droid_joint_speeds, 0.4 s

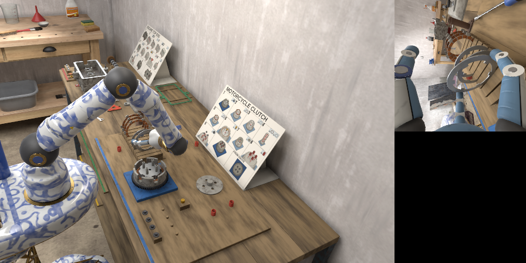R joints 19 45 3 107 65 78 44, 494 101 130, 2 93 -36, -27 -34 -90, 137, tips 0 -88 143, 62 34 149, -61 34 149. Torso joints 534. Base. Camera -36 -923 919, 51 66 -56, 82 -57 7

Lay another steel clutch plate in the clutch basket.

[-0.19, -0.47, -0.11, -0.03, -0.37, -0.09, 0.30, 0.14, 0.000, 0.000, 0.000, 0.000, 0.000, 0.000, 0.000, 0.000, 0.000, 0.000, 0.000, 0.000, 0.000]
